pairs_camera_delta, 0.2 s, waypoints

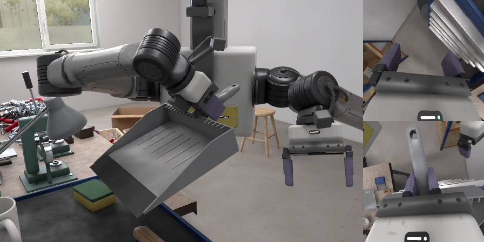R 64 -24 717, 63 55 55, 53 22 -82, 22. L 259 111 647, -3 97 -23, -91 7 41, 94. Base. Camera 660, -3 -96 -28

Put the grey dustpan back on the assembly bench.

R: position x=+0 y=+0 z=-1 rotation rx=-0.2 ry=-0.1 rz=+0.3 grip=-21 | L: position x=+0 y=+0 z=+0 | base forward=+0 left=+1 turn_left=-0.1
